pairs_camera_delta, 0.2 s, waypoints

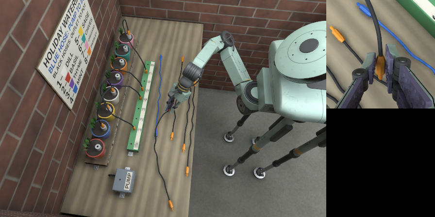R 36 3 1165, -38 68 63, -63 -69 36, 14. Base. Camera 1131, 0 -45 -89

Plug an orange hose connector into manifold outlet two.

position x=-17 y=+8 z=-8 rotation rx=-3.5 ry=-1.9 rz=+8.3 grip=-14 | base forward=+0 left=+0 turn_left=+0.0
